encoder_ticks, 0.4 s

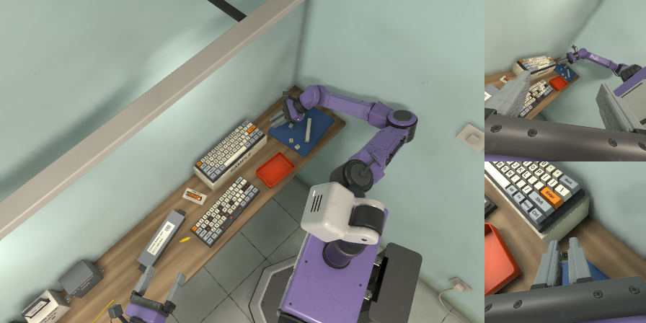R joints 108 116 54 100 111 54 -86, 404 -522 90, 60 42 -68, 57 -82 0, 14. L joints 139 88 44 116 152 70 -77, 432 206 385, 7 -99 -14, -90 -12 41, 94. Torso joints 825. Base. Camera 157 264 1376, 20 -40 -89, -91 -41 -3
3277,3370,2662,3189,3308,2663,1069,14,3632,3054,2552,3363,3781,2849,1168,94,825,0,0,2048

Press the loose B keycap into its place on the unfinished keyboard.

3208,3368,2783,3360,3220,2693,1198,11,3631,3054,2552,3362,3781,2848,1168,94,825,0,0,2048
